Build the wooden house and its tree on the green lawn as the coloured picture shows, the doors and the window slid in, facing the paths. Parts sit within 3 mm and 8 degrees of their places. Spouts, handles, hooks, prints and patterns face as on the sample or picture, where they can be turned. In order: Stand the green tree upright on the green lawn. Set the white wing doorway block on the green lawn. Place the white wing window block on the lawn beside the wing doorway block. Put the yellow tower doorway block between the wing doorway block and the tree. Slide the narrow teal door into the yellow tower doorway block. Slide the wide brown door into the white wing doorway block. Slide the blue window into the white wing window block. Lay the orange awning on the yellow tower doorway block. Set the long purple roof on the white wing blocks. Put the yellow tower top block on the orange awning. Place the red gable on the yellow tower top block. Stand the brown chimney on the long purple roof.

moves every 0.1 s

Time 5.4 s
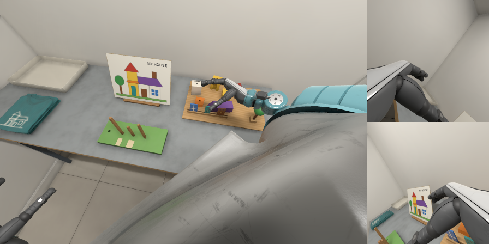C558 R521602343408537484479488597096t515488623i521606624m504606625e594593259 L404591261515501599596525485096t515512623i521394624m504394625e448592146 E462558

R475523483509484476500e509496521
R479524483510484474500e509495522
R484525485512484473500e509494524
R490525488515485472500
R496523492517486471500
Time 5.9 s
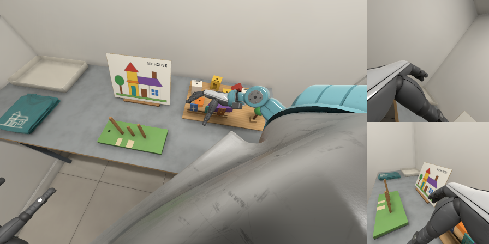C558 R513615335438574473449488585096t515488623i521606624m504606625e598590271 L404591261515501599596525485096t515512623i521394624m504394625e449592146 E462558

R500519497518487471500e509490527
R505515503519490472500e508489527
R513512508519494473500e507489522
R522510513517501474500e505491516
R533508518513511476500e505492511
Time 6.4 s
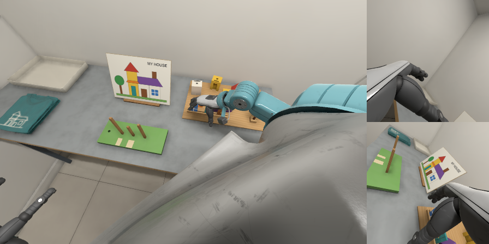C558 R518625336488599496430495571096t515488623i521606624m504606625e602585283 L404591261515501599596525485096t515512623i521394624m504394625e449592146 E462558

R545504522511522478500e504494505
R554500524511531480500e503496500
R558494522512537484500e502498497
R560489518514541488500e502499495
R559485512516543492500e501501494
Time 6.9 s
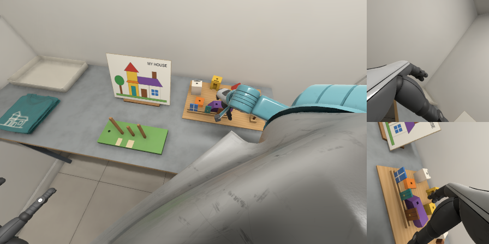C558 R548624349529595512480494598096t515488623i521606624m504606625e604583283 L404591261515501599596525485096t515512623i521394624m504394625e448592146 E462558

R555484506516541496500e501501492
R548486500515538499500e502502491
R541489495514533501500e500501492
R534491493513528501500e500501492
R527493493510522501500e499502493
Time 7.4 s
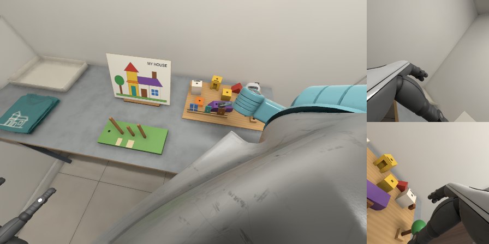C558 R571617349538591515537470588096t515488623i521606624m504606625e604583279 L404591261515501599596525485096t515512623i521394624m504394625e448592146 E462558

R520495494508517501500e499502496
R513497496506512500500e500501498
R507498498503506500500
hold
hold
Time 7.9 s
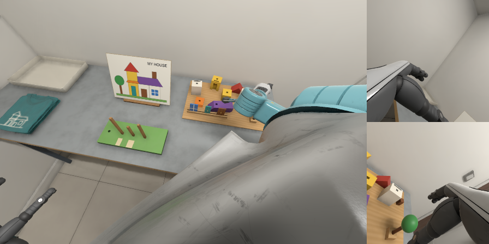C558 R579615347540590516557462573096t515488623i521606624m504606625e604584277 L404591261515501599596525485096t515512623i521394624m504394625e448592146 E462558

hold
hold
R500499500
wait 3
Rm500499500
Ri498500500m500485500
Ri496500500m500453485
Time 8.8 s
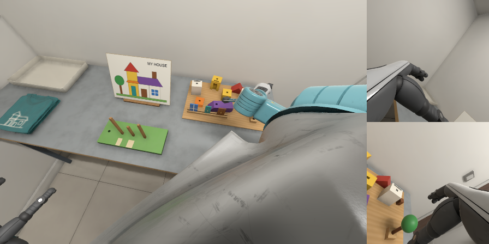C558 R579614347540590516556462573096t515488623i521606624m504603625e604583277 L404591261515501599596525485096t515512623i521394624m504394625e448592146 E462558

Ri495500500m501445465
Rm502458453
Ri498500500m502482464
hold
hold
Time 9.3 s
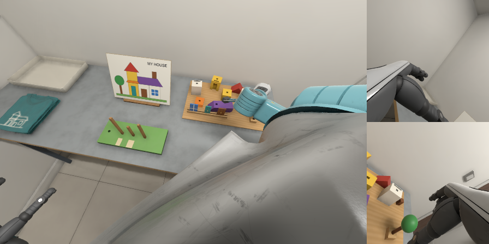C558 R579614347540590516556462573072t515488623i516605624m506544576e604583277 L404591261515501599596525485096t515512623i521394624m504394625e448592146 E462558

Rm500499498
R504499500t500505501i500495501
R511496500t500511501i500489501
R516502501t500512501i500489501
R515516504500500499500t500513500i500488500
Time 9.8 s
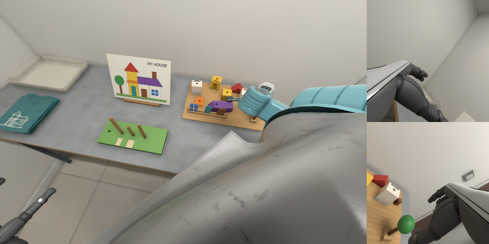C558 R583614347540590516556462573057t515498624i516595625m506543574e606582274 L404591261515501599596525485096t515512623i521394624m504394625e448592146 E462558

R511524505t500505501i500494501e501499495
R507523505t500517500i500482500m500500497e500501498
R503516503t500502500i500499500m500501500e499502499
R501507501t500511499i500490499m500500499
Rt500496500i500505500m500500502
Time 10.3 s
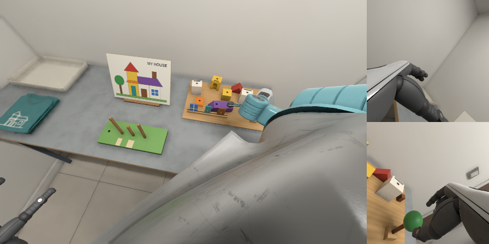C558 R586623349541590516556461573038t515510625i516583626m506544573e606582273 L404591261515501599596525485096t515512623i521394624m504394625e448592146 E462558

R500500500t500496500i500504500m500500501
hold
hold
R503505502
R506512504
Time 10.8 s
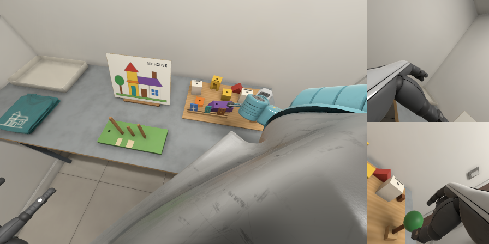C558 R587624349541590516556461573044t515507625i516587626m506544574e606582273 L404591261515501599596525485096t515512623i521394624m504394625e449592146 E462558

R509518505
R510520504500500501500
R509518503
R507515502e500500500
R504509502
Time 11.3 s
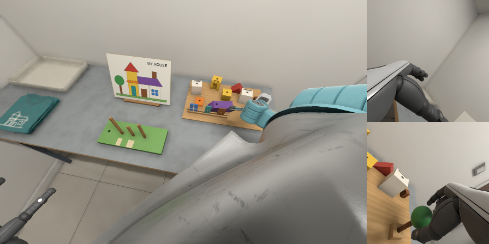C558 R591633351540590516557462573044t515506625i516587626m506544574e605583271 L404591261515501599596525485096t515512623i521394624m504394625e449592146 E462558

hold
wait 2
Rt500503500i500496500
Rt500504500
Ri500496500
Rt500503500i500496500
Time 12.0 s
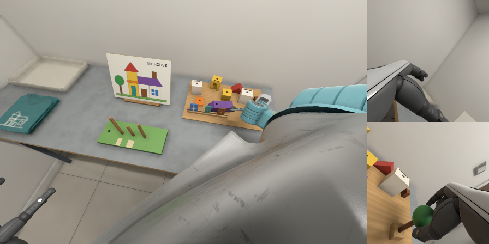C558 R592634352540590516556462573038t515510625i516583626m506544574e605583272 L404591261515501599596525485096t515512623i521394624m504394625e449592146 E462558

Rt500503500i500495500
Rt500503500
Rt500503500i500495500
Rt500503500i500495500
Rt500504500i500495500
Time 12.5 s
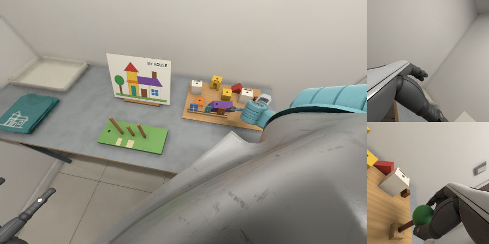C558 R592634351540590516556462573031t515514625i516575626m506544574e605583272 L404591261515501599596525485096t515512623i521394624m504394625e449592146 E462558

Rt500504500i499495500
Rt500501500i500498500
Rt500507499i500492498m500500498
Rt501513498i502486497m500500497
Rt501516497i502484496m500500497
